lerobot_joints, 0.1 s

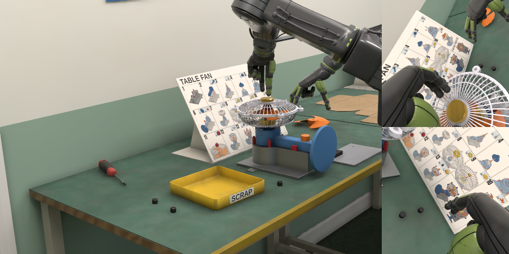R joints 106 61 -119 101 88 -37 11, 526 -269 131, -1 0 -100, 86 51 -1, 96, tips 15 -12 123, 23 106 124, 6 106 126, -10 40 66, -21 39 60. L joints 121 24 -119 98 99 -37 27, 513 4 239, 1 -1 -100, -70 72 -1, 54, tips 15 -12 124, 24 -81 125, 6 -81 125, -10 -40 66, -22 -39 59. Torso joints 414. Base. Camera -455 1348 557, 67 -70 -25, -73 -68 -5
{"right_j1.pos": 105.6, "right_j2.pos": 60.9, "right_j3.pos": -119.0, "right_j4.pos": 100.8, "right_j5.pos": 87.9, "right_j6.pos": -37.3, "right_j7.pos": 11.0, "right_grip.pos": 100, "right_thumb_x.pos": 14.6, "right_thumb_y.pos": -11.8, "right_thumb_z.pos": 123.0, "right_index_x.pos": 23.4, "right_index_y.pos": 105.6, "right_index_z.pos": 124.3, "right_middle_x.pos": 6.3, "right_middle_y.pos": 106.4, "right_middle_z.pos": 125.5, "right_ring_x.pos": -9.7, "right_ring_y.pos": 40.1, "right_ring_z.pos": 65.7, "right_little_x.pos": -21.3, "right_little_y.pos": 39.0, "right_little_z.pos": 59.7, "left_j1.pos": 120.5, "left_j2.pos": 24.3, "left_j3.pos": -119.3, "left_j4.pos": 98.1, "left_j5.pos": 99.5, "left_j6.pos": -37.1, "left_j7.pos": 27.1, "left_grip.pos": 56, "left_thumb_x.pos": 14.9, "left_thumb_y.pos": -12.3, "left_thumb_z.pos": 124.2, "left_index_x.pos": 23.7, "left_index_y.pos": -81.3, "left_index_z.pos": 125.2, "left_middle_x.pos": 6.4, "left_middle_y.pos": -81.0, "left_middle_z.pos": 125.5, "left_ring_x.pos": -10.0, "left_ring_y.pos": -39.9, "left_ring_z.pos": 66.0, "left_little_x.pos": -21.5, "left_little_y.pos": -39.2, "left_little_z.pos": 59.5, "t1.pos": 414.1, "forward.pos": 0.0, "left.pos": 0.0, "turn_left.pos": 0.0}

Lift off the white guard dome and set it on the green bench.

{"right_j1.pos": 105.6, "right_j2.pos": 60.9, "right_j3.pos": -119.0, "right_j4.pos": 100.8, "right_j5.pos": 87.9, "right_j6.pos": -37.3, "right_j7.pos": 11.0, "right_grip.pos": 100, "right_thumb_x.pos": 15.3, "right_thumb_y.pos": -11.9, "right_thumb_z.pos": 123.1, "right_index_x.pos": 23.5, "right_index_y.pos": 105.7, "right_index_z.pos": 124.8, "right_middle_x.pos": 5.8, "right_middle_y.pos": 106.0, "right_middle_z.pos": 125.2, "right_ring_x.pos": -9.7, "right_ring_y.pos": 39.5, "right_ring_z.pos": 65.6, "right_little_x.pos": -21.1, "right_little_y.pos": 39.0, "right_little_z.pos": 59.8, "left_j1.pos": 120.4, "left_j2.pos": 24.3, "left_j3.pos": -119.5, "left_j4.pos": 98.3, "left_j5.pos": 99.0, "left_j6.pos": -36.8, "left_j7.pos": 27.5, "left_grip.pos": 56, "left_thumb_x.pos": 15.0, "left_thumb_y.pos": -12.2, "left_thumb_z.pos": 124.2, "left_index_x.pos": 24.3, "left_index_y.pos": -80.6, "left_index_z.pos": 125.7, "left_middle_x.pos": 6.1, "left_middle_y.pos": -81.4, "left_middle_z.pos": 125.4, "left_ring_x.pos": -10.0, "left_ring_y.pos": -39.8, "left_ring_z.pos": 66.0, "left_little_x.pos": -21.3, "left_little_y.pos": -39.3, "left_little_z.pos": 59.5, "t1.pos": 414.1, "forward.pos": -0.1, "left.pos": 0.1, "turn_left.pos": 0.0}
